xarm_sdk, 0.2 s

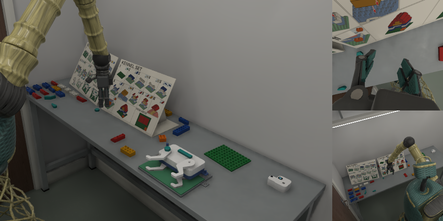R 672 -48 103, 0 -1 -100, -70 -71 1, 70. Base. Camera -383 -1176 781, 74 52 -43, 59 -81 3
arm.set_servo_cartesian([671.6, -47.9, 103.3, 179.4, -0.3, -44.7])
arm.set_gripper_position(533)
base.move(0.0, 0.0, 0.0)

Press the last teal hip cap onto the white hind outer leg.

arm.set_servo_cartesian([692.8, 1.5, 95.0, 179.9, -0.2, -43.6])
base.move(0.1, 0.0, 0.0)
